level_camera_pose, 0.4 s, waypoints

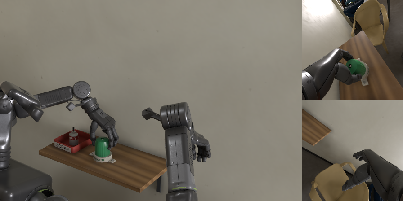R 130 734 1287, 0 100 0, 56 0 83, 96, tips 15 -12 123, 21 106 124, 4 106 125, -13 107 122, -28 104 102. L -152 902 1719, 0 100 0, -90 0 43, 49, tips 22 -14 124, 22 -79 126, 5 -77 125, -10 -43 56, -22 -42 51. Base. Camera 962, 1 38 92, 100 -4 0
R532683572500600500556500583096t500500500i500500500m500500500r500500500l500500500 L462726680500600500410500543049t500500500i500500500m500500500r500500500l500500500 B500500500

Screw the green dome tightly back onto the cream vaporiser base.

L462725679500600500409500542052t500502500i500499500m500498500l501501501
